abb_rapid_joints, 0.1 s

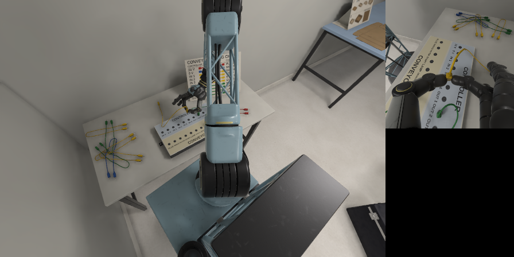R joints 36 53 -3 104 35 68 -75, 535 -203 151, -11 73 -68, 99 16 0, 7, tips 0 -18 157, 30 93 177, 0 13 160, -30 94 177. Torso joints 633. Base. Head -37 58. Camera -5 161 970, 43 -32 -85, -60 -80 0
MoveAbsJ [35.9,52.7,-3.4,103.6,35.3,67.7,-74.9], vmax, fine, tool0;
g_MoveTo 7.2;
Set_thumb [0.0,-17.7,157.1];
Set_index [30.3,93.4,176.6];
Set_middle [0.0,12.8,160.3];
Set_ring [-30.3,94.2,176.9];
Set_torso [633.2];
Set_base [0.0,0.0,0.0];
Set_head [-37.0,57.8];

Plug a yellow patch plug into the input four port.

MoveAbsJ [36.0,57.4,-3.8,100.9,36.1,66.4,-76.6], vmax, fine, tool0;
g_MoveTo 0.0;
Set_thumb [0.0,-11.4,153.9];
Set_index [30.3,94.7,176.8];
Set_middle [0.0,0.8,154.3];
Set_ring [-30.3,94.2,176.0];
